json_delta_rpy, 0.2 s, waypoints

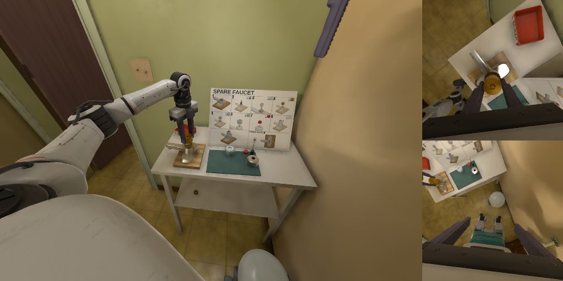R 373 3 506, 0 0 -100, 0 -100 0, 128. L 500 482 118, 0 0 -100, 100 9 0, 47. Base. Head 38 37. Camera 139 54 514, 63 49 -60, 62 -79 0

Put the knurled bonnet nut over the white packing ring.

{"right": {"position": {"x": -0.3, "y": -0.2, "z": 0.6}}, "left": {"position": {"x": -0.2, "y": -0.2, "z": -22.6}, "rotation": {"roll": 0.0, "pitch": -0.1, "yaw": 0.0}, "grip": 0.27}, "base": {"forward": 0.1, "left": 0.2, "turn_left": 0.0}, "head": {"pan": -0.8, "tilt": -0.9}}
